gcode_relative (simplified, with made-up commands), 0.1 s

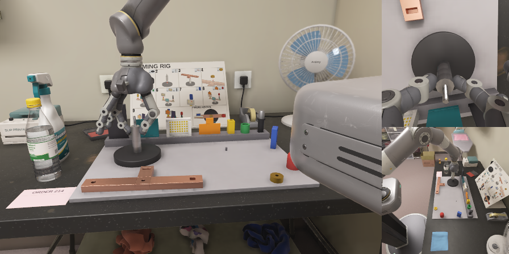R 686 214 107, 2 3 -100, 55 84 4, 21, tips 0 -24 175, 30 95 176, 0 20 178, -30 95 176. Camera -33 357 330, 87 -39 -30, -42 -91 -2

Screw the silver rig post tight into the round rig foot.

G91 G1 X0.0 Y0.0 Z0.0 A0.0 B0.0 C-6.8 S6.9
M100 (thumb) 0.0 -5.0 2.0
M100 (middle) 0.0 7.9 3.0
